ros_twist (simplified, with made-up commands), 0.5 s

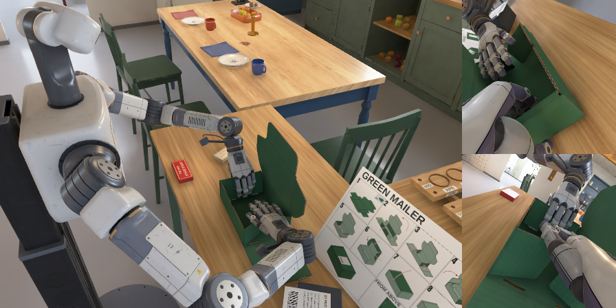R 491 -156 789, -11 42 -90, 8 91 41, 29, tips 52 105 74, 27 144 97, 4 154 102, -18 145 98, -40 125 82. L 497 56 809, 0 0 -100, 5 100 0, 40, tips 15 -26 124, 21 -81 125, 4 -82 126, -13 -79 122, -28 -72 109. Base. Camera 123 -854 1700, 29 75 -60, 93 -38 -2

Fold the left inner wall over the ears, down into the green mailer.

right_twist: {linear: {x: 0.000, y: 0.000, z: 0.000}, angular: {x: 0.00, y: 0.00, z: 0.00}}
right_gripper: {position: 0.029}
right_thumb: {thumb_x: 0.000, thumb_y: 0.000, thumb_z: 0.000}
right_index: {index_x: 0.000, index_y: 0.000, index_z: 0.000}
right_middle: {middle_x: 0.000, middle_y: 0.000, middle_z: 0.000}
right_ring: {ring_x: 0.000, ring_y: 0.000, ring_z: 0.000}
right_little: {little_x: -0.001, little_y: -0.004, little_z: 0.007}
left_twist: {linear: {x: 0.001, y: 0.010, z: 0.000}, angular: {x: 0.00, y: 0.00, z: 0.00}}
left_gripper: {position: 0.000}
left_thumb: {thumb_x: 0.009, thumb_y: -0.080, thumb_z: -0.034}
left_index: {index_x: -0.002, index_y: 0.056, index_z: -0.011}
left_middle: {middle_x: 0.000, middle_y: 0.034, middle_z: -0.008}
left_ring: {ring_x: 0.000, ring_y: 0.014, ring_z: -0.001}
left_little: {little_x: -0.001, little_y: -0.007, little_z: 0.000}
cmd_vel: {linear: {x: 0.000, y: 0.000}, angular: {z: 0.000}}
